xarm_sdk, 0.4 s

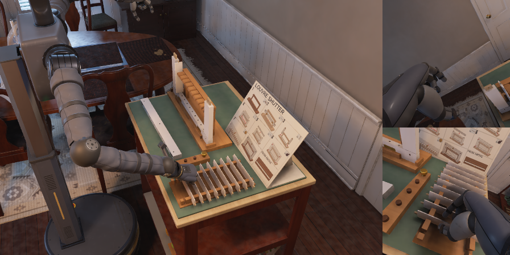R 424 -444 68, -2 35 -94, 100 -4 -3, 6, tips 15 32 124, 16 62 126, 6 44 74, -10 40 66, -22 39 59. L 517 284 493, 35 2 -94, -94 -5 -35, 43, tips 15 -7 124, 15 -86 125, 6 -43 74, -10 -40 66, -22 -39 59. Base. Camera 47 -1435 1191, 30 72 -63, 92 -39 -1
right.set_servo_cartesian([424.1, -443.6, 67.7, -178.0, -20.2, 87.2])
right.set_gripper_position(51)
right.move_thumb(15.3, 32.1, 124.2)
right.move_index(15.6, 62.1, 125.7)
right.move_middle(6.2, 43.5, 74.2)
right.move_ring(-9.8, 40.4, 65.8)
right.move_little(-21.5, 39.0, 59.2)
left.set_servo_cartesian([517.5, 284.4, 493.1, -159.7, -0.1, -86.8])
left.set_gripper_position(379)
left.move_thumb(15.1, -7.1, 124.4)
left.move_index(15.1, -86.4, 125.5)
left.move_middle(6.0, -43.4, 74.2)
left.move_ring(-9.9, -39.9, 65.8)
left.move_little(-21.7, -39.4, 59.4)
base.move(0.0, 0.0, 0.0)

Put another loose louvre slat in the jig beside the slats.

right.set_servo_cartesian([424.6, -443.4, 51.2, -178.5, -19.9, 87.3])
right.set_gripper_position(53)
right.move_thumb(15.5, 32.1, 124.2)
right.move_index(15.3, 61.5, 125.6)
right.move_middle(6.1, 43.6, 74.3)
right.move_ring(-9.8, 40.4, 65.9)
right.move_little(-21.4, 39.0, 59.2)
left.set_servo_cartesian([517.6, 284.6, 493.1, -159.7, -0.1, -86.8])
left.set_gripper_position(382)
left.move_thumb(15.1, -7.2, 124.4)
left.move_index(14.6, -86.2, 125.5)
left.move_middle(6.0, -43.5, 73.8)
left.move_ring(-9.9, -39.9, 65.9)
left.move_little(-21.5, -39.4, 59.4)
